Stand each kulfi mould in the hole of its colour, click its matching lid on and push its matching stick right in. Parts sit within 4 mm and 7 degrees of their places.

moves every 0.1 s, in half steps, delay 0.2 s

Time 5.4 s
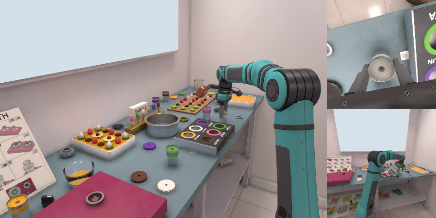C520 R580617549500600500446500416051

R480418480
R458408459
R435410439
R416426423
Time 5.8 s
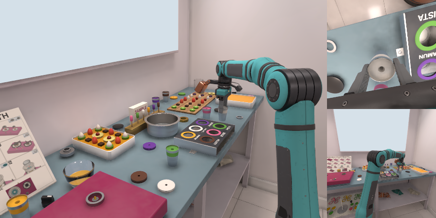C520 R577607547500600500446500416051

R404442414
R398456409
R395466406
R394470404
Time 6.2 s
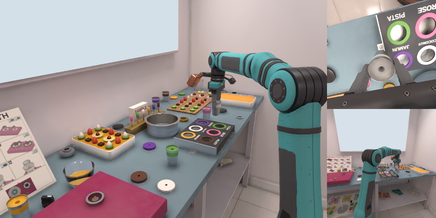C520 R563597535500600500446500416051

R395474406
R402484411
R412494421
R434508442
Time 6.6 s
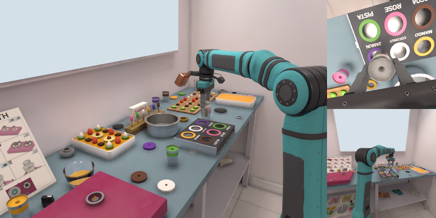C520 R545593520500600500446500416051

R460518463
R481516481
hold
hold
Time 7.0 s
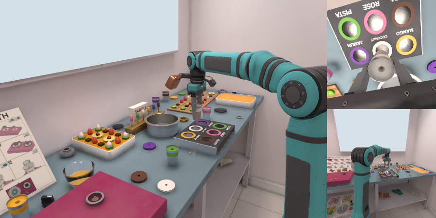C520 R537596513500600500446500416051

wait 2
R500504497
R500514497
R500532497
R502548499
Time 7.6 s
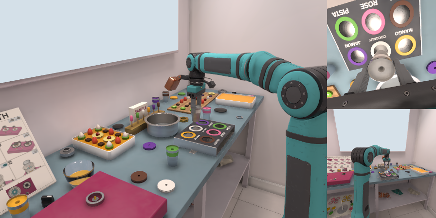C520 R537597513500600500446500416051

R502562499
R502568499
R500566497
R500558497
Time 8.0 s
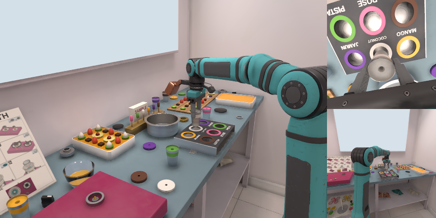C520 R537605513500600500446500416051

R502544496
R500530497
R500514497
hold
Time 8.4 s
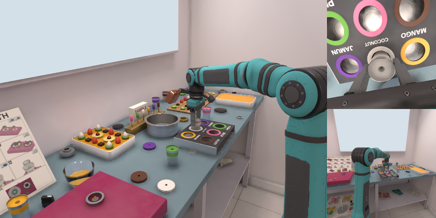C520 R537615513500600500446500416051

hold
hold
R500498497502500499513
hold
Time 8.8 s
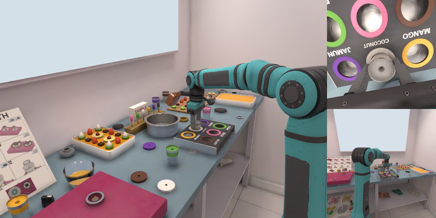C520 R537616513500600500446500416051

hold
hold
R500496497
R500486497
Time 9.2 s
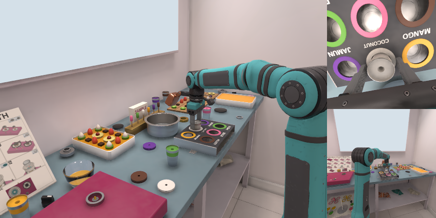C520 R537616513500600500446500416064

R499470496
R497446492
R493428483
R480430455
R464444425
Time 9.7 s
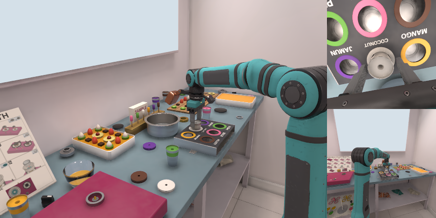C520 R536610512500600500446500416064

R449464394
R441480377
R437494368
R436500366498498501518
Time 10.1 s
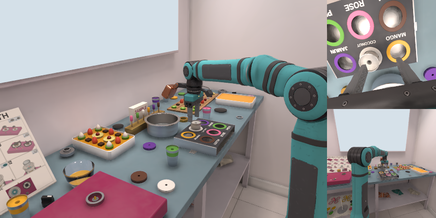C520 R530603501501600501446501416064

R436502366
R436504366
R435504364
R437504365
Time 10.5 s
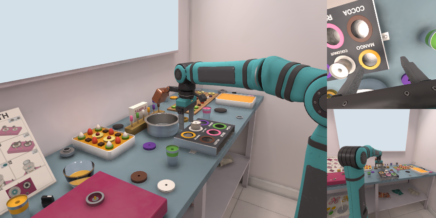C520 R520603480501600500447501415082

R441510372
R447518388
R461528417
R476530448
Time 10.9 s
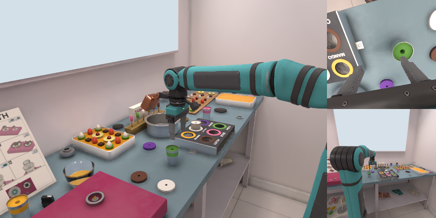C520 R509604459501600501447501415082

R489524476
hold
hold
hold
